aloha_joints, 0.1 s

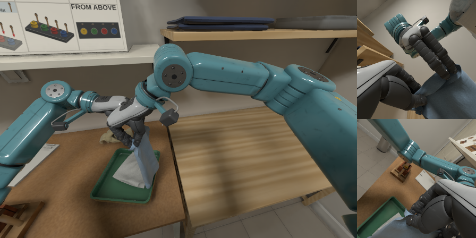R joints 109 22 -79 108 95 -61 11, 415 62 302, 2 5 -100, 20 98 6, 0, tips 15 36 124, 20 48 125, 4 47 125. L joints 73 30 -42 86 124 -76 -55, 492 46 301, -13 -59 -80, 17 78 -61, 0, tips 16 -38 126, 21 -53 126, 5 -49 126. Torso joints 245. Base. Head -12 38. Camera 178 -18 552, 77 -16 -62, -21 -98 0
[1.267, 0.525, -0.737, 1.496, 2.157, -1.324, -0.965, 0.00, 0.016, -0.038, 0.126, 0.021, -0.053, 0.126, 0.005, -0.049, 0.126, 1.910, 0.378, -1.385, 1.889, 1.654, -1.063, 0.200, 0.00, 0.015, 0.036, 0.124, 0.020, 0.048, 0.125, 0.004, 0.047, 0.125, 0.245, 0.000, 0.000, 0.000, -0.209, 0.664]

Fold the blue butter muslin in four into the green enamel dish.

[1.281, 0.490, -0.773, 1.529, 2.107, -1.248, -0.910, 0.00, 0.019, -0.073, 0.109, 0.019, -0.030, 0.115, 0.005, -0.037, 0.119, 1.891, 0.469, -1.359, 1.940, 1.704, -1.090, 0.136, 0.00, 0.019, 0.065, 0.111, 0.019, 0.031, 0.115, 0.005, 0.037, 0.119, 0.245, 0.000, 0.000, 0.000, -0.212, 0.664]
